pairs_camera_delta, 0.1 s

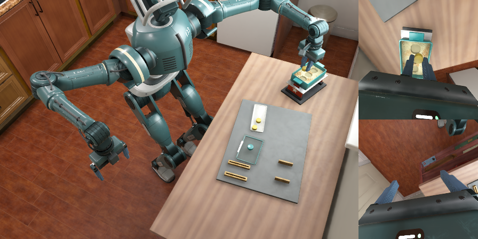R -238 170 1145, 8 60 79, 70 -60 39, 110. L 588 -245 1460, 7 61 79, -49 -67 56, 22. Base. Camera 1221, -8 -60 -79

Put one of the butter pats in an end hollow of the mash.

R: position x=+0 y=+0 z=+0 | L: position x=+45 y=-23 z=+14 rotation rx=-0.3 ry=-4.0 rz=-6.4 grip=-1 | base forward=+0 left=+0 turn_left=+0.0
